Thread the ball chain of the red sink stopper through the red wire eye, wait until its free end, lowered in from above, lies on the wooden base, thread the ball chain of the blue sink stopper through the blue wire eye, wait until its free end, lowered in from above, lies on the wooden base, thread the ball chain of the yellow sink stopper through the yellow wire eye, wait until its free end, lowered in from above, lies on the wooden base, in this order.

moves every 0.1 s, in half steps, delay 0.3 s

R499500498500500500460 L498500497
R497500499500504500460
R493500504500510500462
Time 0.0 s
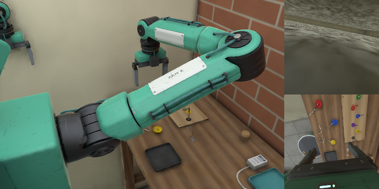C533 R503623460500600500593500538110e555562383 L372606464500600500593500537110e306584407

R483502519500520500500
R473504537500530500500 L499502498
R462512553500536500500e480502572
R455524561500536500500e477510583
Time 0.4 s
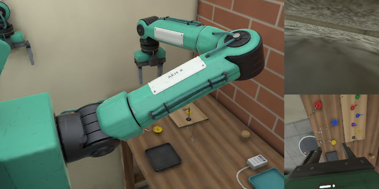C533 R502622461500600500594500533070e555562384 L372606464500600500593500537110e306584407

R452536563500534500500
R451548566502534499500
R451556566502536499500
R448562570503538501500e441482581
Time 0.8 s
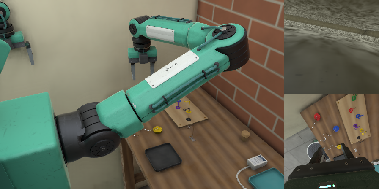C533 R494626473500600499600500508064e552563398 L372606464500600500593500537110e306584407

R449566567503538501500e437488582
R455566561503538501500e436488573
R462566550503538501500
R473564532503538501500 L500500496
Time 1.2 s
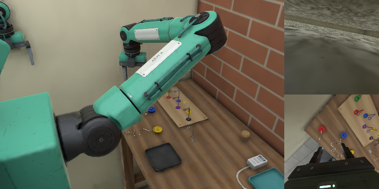C533 R484638488501600499598499481064e541559416 L372606464500600500593500537110e306584407

R486562515503538501500
R494556506503538501500
R498544501503536501500
R498526501503526501500
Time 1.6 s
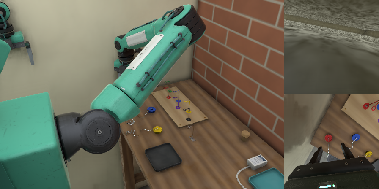C533 R477652497501600499589499455064e529558430 L372606464500600500593500537110e306584407

R498512504500516500500
R496504505500508500500
R496502505
hold
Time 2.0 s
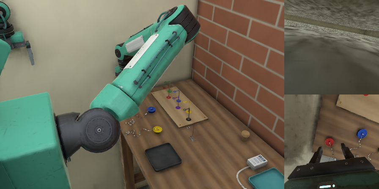C533 R476660498500600500577500436064e525559433 L372606464500600500593500537110e306584407

R499500498
hold
hold
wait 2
R498500497
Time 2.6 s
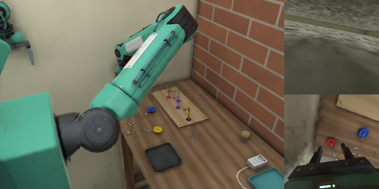C533 R476661499500600500575500434064e524559435 L372606464500600500593500537110e306584407

R497500495
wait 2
R499510494
R496524493500500500492
R493548492
R494564494
